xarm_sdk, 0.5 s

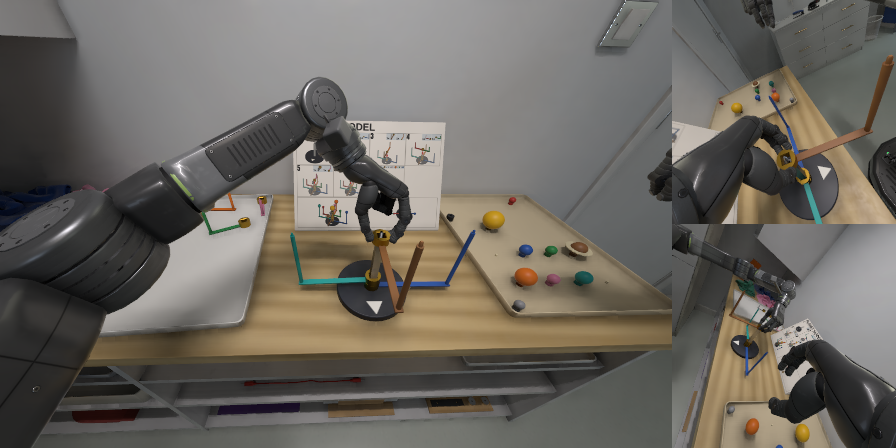R 433 -467 1045, 16 27 -95, 47 82 31, 42, tips 15 18 124, 24 75 125, 6 75 125, -10 40 66, -21 39 60. L 537 -127 919, -25 -1 -97, 0 100 -1, 24, tips 15 -28 124, 24 -66 125, 6 -67 125, -10 -43 56, -22 -42 51. Base. Head -6 20. Camera 244 -12 1175, 79 -9 -61, -9 -100 3
right.set_servo_cartesian([433.0, -466.8, 1044.6, 161.8, 0.1, 150.1])
right.set_gripper_position(372)
right.move_thumb(15.0, 18.0, 124.4)
right.move_index(23.6, 75.3, 125.4)
right.move_middle(6.0, 74.8, 125.3)
right.move_ring(-9.7, 40.2, 66.2)
right.move_little(-21.4, 39.0, 59.7)
left.set_servo_cartesian([537.2, -126.9, 919.4, -179.4, -14.5, -179.9])
left.set_gripper_position(214)
left.move_thumb(15.0, -27.7, 123.8)
left.move_index(23.6, -66.3, 125.2)
left.move_middle(6.1, -67.4, 124.8)
left.move_ring(-10.4, -42.6, 55.9)
left.move_little(-21.9, -42.2, 51.0)
base.move(0.0, 0.0, 0.0)
head.move(-5.6, 20.2)

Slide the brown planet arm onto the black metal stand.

right.set_servo_cartesian([433.0, -466.8, 1044.5, 161.8, 0.1, 150.1])
right.set_gripper_position(370)
right.move_thumb(15.2, 17.9, 124.4)
right.move_index(23.6, 75.4, 125.4)
right.move_middle(6.0, 75.0, 125.4)
right.move_ring(-9.7, 40.2, 66.8)
right.move_little(-21.2, 38.9, 60.0)
left.set_servo_cartesian([538.0, -126.3, 875.0, -179.0, -15.7, -180.0])
left.set_gripper_position(80)
left.move_thumb(16.1, -49.7, 116.9)
left.move_index(21.8, -55.3, 122.0)
left.move_middle(5.9, -56.3, 120.9)
left.move_ring(-10.4, -43.5, 55.9)
left.move_little(-21.4, -41.7, 51.3)
